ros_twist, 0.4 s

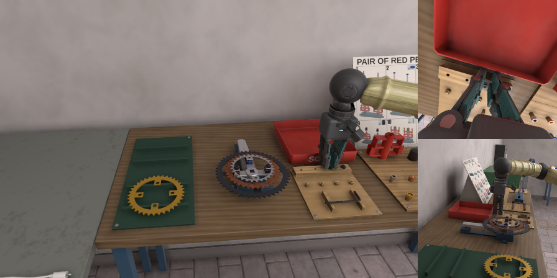R 687 -273 40, 0 0 -100, -18 -98 0, 15. Camera 119 229 558, 81 -20 -55, -25 -97 -2

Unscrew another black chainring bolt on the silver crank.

twist: {linear: {x: 0.000, y: 0.001, z: 0.107}, angular: {x: 0.00, y: 0.00, z: 0.00}}
gripper: {position: 0.015}
